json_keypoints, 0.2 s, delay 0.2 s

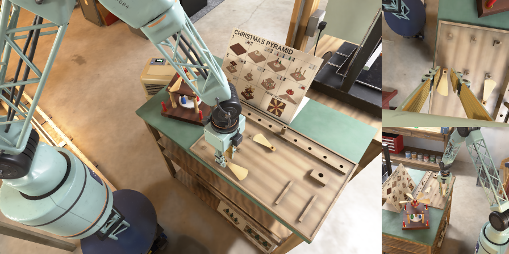R 537 -448 61, 0 0 -100, 100 -2 0, 36. Base. Camera 194 -720 903, 36 47 -81, 66 -74 -13
{"arm": {"points": [537.2, -448.5, 181.4, 509.0, -447.8, 61.4, 564.9, -449.1, 61.3]}, "base": [0.0, 0.0, 0.000]}

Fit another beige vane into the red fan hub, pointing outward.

{"arm": {"points": [537.2, -448.5, 168.3, 509.1, -447.9, 48.3, 565.0, -449.3, 48.2]}, "base": [0.0, 0.1, 0.000]}
